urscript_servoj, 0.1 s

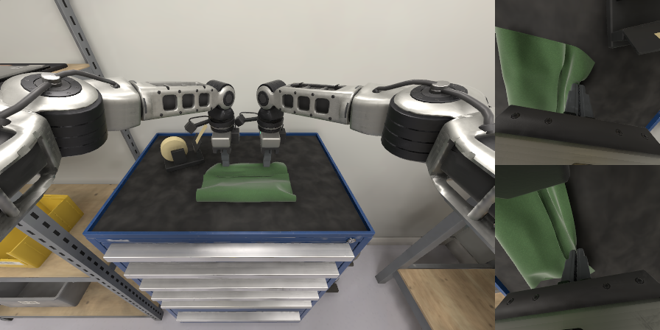R joints 94 6 -106 50 103 -80 -48, 574 -60 38, 0 0 -100, 100 -1 0, 2. L joints 96 7 -112 50 109 -78 -50, 576 68 38, 0 0 -100, 100 -1 0, 1. Torso joints 481. Base. Head 0 40. Camera 126 0 403, 76 0 -64, 0 -100 0
servoj([1.6432, 0.1105, -1.8579, 0.8729, 1.8058, -1.4029, -0.8315]) # right
rq_move(251) # right
servoj([1.6841, 0.1146, -1.9586, 0.8778, 1.9022, -1.3567, -0.8725]) # left
rq_move(253) # left
set_torso([0.481])
set_base([0.000, 0.000, 0.0000])
set_head([0.0003, 0.6994])

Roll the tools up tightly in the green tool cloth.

servoj([1.7369, 0.1988, -1.8821, 1.1086, 1.7889, -1.3650, -0.6843]) # right
rq_move(250) # right
servoj([1.7820, 0.1997, -1.9732, 1.0982, 1.8861, -1.3162, -0.7517]) # left
rq_move(252) # left
set_base([0.000, 0.000, -0.0003])
